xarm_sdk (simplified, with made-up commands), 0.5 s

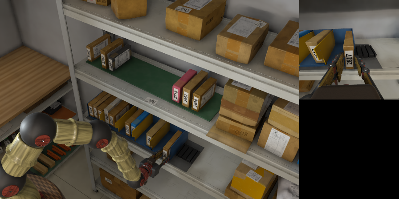R 732 -205 73, 94 4 -34, 4 -100 0, 35. Base. Camera -233 -797 1483, 61 43 -67, 58 -81 0
arm.set_servo_cartesian([732.3, -204.7, 72.7, -179.8, -69.9, 2.2])
arm.set_gripper_position(227)
base.move(0.0, 0.0, 0.0)

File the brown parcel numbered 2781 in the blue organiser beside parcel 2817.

arm.set_servo_cartesian([708.1, -203.7, 72.8, -179.6, -69.8, 0.9])
base.move(0.1, 0.0, 0.0)
